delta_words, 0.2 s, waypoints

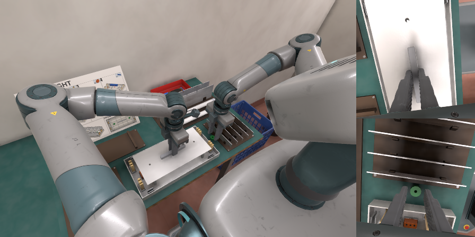R 195 700 548, 0 100 0, 53 0 -85, 35. L 0 660 426, 0 100 0, 54 0 -84, 13. Base. Camera 734, 2 73 68, 100 -3 0

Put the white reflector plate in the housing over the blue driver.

L right 1 down 8 near 1 tipaway 0 close 7 B500500500
